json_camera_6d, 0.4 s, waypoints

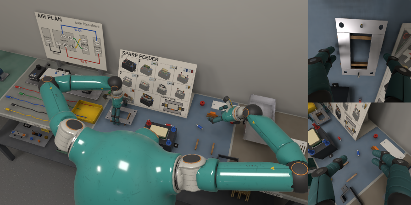R 290 57 1254, -38 6 92, 80 -47 36, 60, tips 0 -39 145, 12 38 146, -12 38 146. L -180 57 1471, 3 64 77, 32 -74 60, 117, tips 0 68 145, 12 -67 147, -12 -66 147. Base. Camera 2054, -3 -64 -77
{"right": {"position": [0.290, 0.057, 1.254], "rotation": [-0.457, -0.880, -0.127, 0.805, -0.471, 0.362], "gripper": 0.060, "thumb": [0.000, -0.039, 0.145], "index": [0.012, 0.038, 0.146], "middle": [-0.012, 0.038, 0.146]}, "left": {"position": [-0.180, 0.057, 1.471], "rotation": [-0.947, -0.228, 0.227, 0.320, -0.736, 0.596], "gripper": 0.117, "thumb": [0.000, 0.068, 0.145], "index": [0.012, -0.067, 0.147], "middle": [-0.012, -0.066, 0.147]}, "base": [0.000, 0.000, 0.000]}

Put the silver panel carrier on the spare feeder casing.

{"right": {"position": [0.290, 0.057, 1.254], "rotation": [-0.457, -0.880, -0.127, 0.805, -0.471, 0.361], "gripper": 0.060, "thumb": [0.000, -0.038, 0.145], "index": [0.012, 0.038, 0.146], "middle": [-0.012, 0.038, 0.146]}, "left": {"position": [-0.180, 0.064, 1.478], "rotation": [-0.947, -0.231, 0.223, 0.320, -0.740, 0.591], "gripper": 0.117, "thumb": [0.000, 0.068, 0.145], "index": [0.012, -0.067, 0.147], "middle": [-0.012, -0.067, 0.147]}, "base": [0.000, 0.000, 0.000]}
